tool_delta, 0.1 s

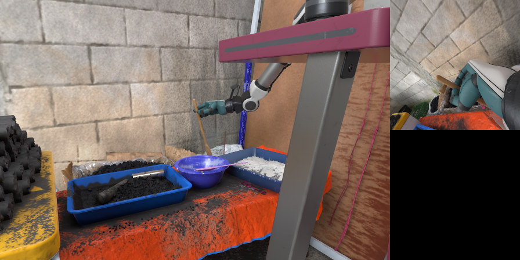R -5 158 1141, -87 28 -41, -42 1 91, 0, tips 17 35 106, 19 56 107, 6 45 63, -10 43 56. Camera 392, -1 20 98, 100 3 0

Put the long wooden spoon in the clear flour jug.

R495500505499499500499t503515493i503485489m500499501r500500500
